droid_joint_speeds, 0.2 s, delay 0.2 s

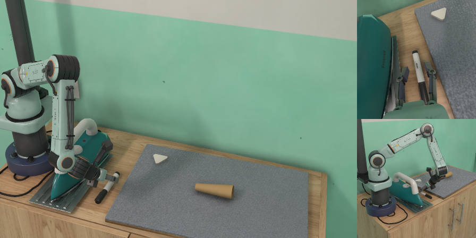R joints 23 58 -22 112 -61 29 -105, 287 -45 40, 1 68 -73, 100 -1 0, 38. Camera 765 -887 864, -25 80 -54, 95 31 2

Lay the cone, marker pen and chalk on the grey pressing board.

[0.01, 0.04, 0.01, -0.04, 0.00, 0.00, 0.00, 0.55]
